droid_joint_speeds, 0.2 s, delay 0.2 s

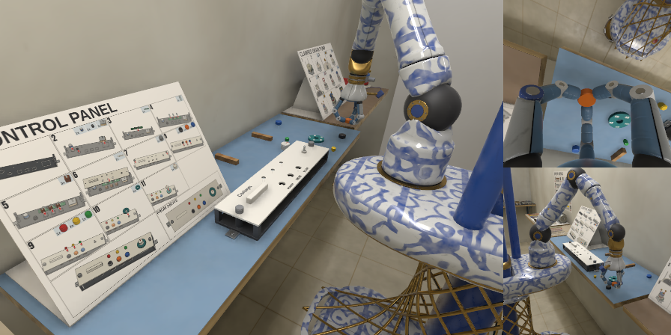R joints 28 31 -32 113 24 43 -156, 306 -346 47, 0 0 -100, 15 99 0, 21, tips 0 -19 132, 16 8 132, -16 9 132. Torso joints 527. Base. Camera 72 783 433, 44 -76 -48, -86 -51 3

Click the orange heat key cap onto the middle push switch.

[-0.60, -0.58, 0.07, 0.69, -0.38, -0.26, 0.43, 0.96, 0.000, 0.000, 0.000, 0.000, 0.000, 0.000, 0.000, 0.000, 0.000, 0.000, 0.000, 0.000, 0.00]
